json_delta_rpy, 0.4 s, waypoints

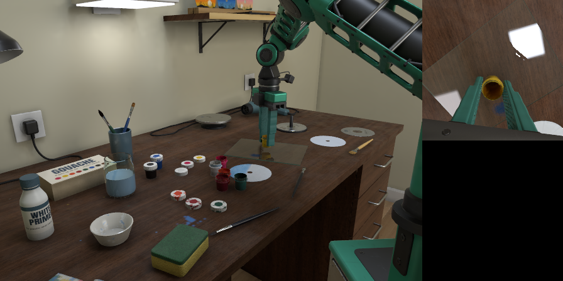R 877 201 37, 0 0 -100, -94 -34 0, 35. Camera -122 421 377, 95 -3 -32, -4 -100 -2

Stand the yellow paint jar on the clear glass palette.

{"arm": {"position": {"x": -0.6, "y": 0.4, "z": -12.8}, "rotation": {"roll": -0.2, "pitch": -0.3, "yaw": 0.0}, "grip": 0.42}}
